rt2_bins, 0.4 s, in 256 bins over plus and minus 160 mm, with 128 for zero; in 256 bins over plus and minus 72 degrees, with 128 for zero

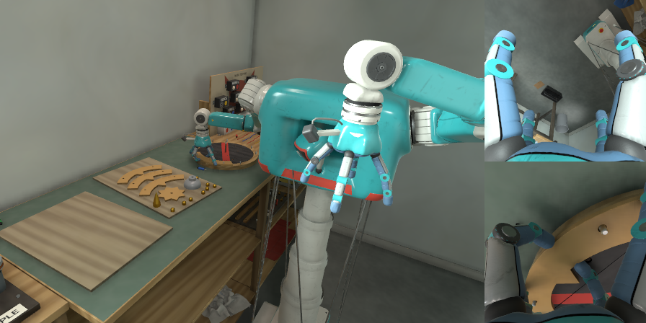R -175 -609 875, -1 2 -100, -96 28 2, 35, tips 0 -24 110, 93 0 111, 0 25 111, -90 0 113. L 484 124 1242, 0 0 -100, 0 -100 0, 126, tips 0 73 123, 73 0 123, 0 -73 123, -73 0 123. Base. Camera 1025 177 1504, -83 -40 -40, -46 89 7

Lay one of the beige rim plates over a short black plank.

0 128 128 127 128 128 128 176 128 120 131 132 128 126 128 140 134 124 128 126 128 128 128 128 128 128 0 128 128 128 128 128 128 128 128 128 128 128 128 128 128 128
